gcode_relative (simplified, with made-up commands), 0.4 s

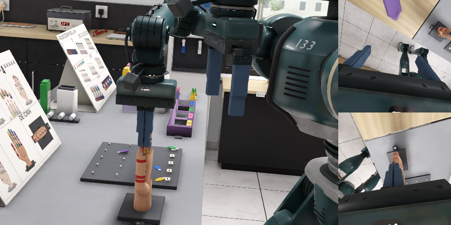R 457 108 185, 0 0 -100, 96 -27 0, 1. L 379 340 332, 0 0 -100, 0 -100 0, 110. Base. Camera 619 1072 512, -20 -94 -27, -98 19 7

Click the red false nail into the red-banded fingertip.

T1 G91 G1 X-0.3 Y0.4 Z-11.2 A0.0 B0.0 C0.0 S0.0
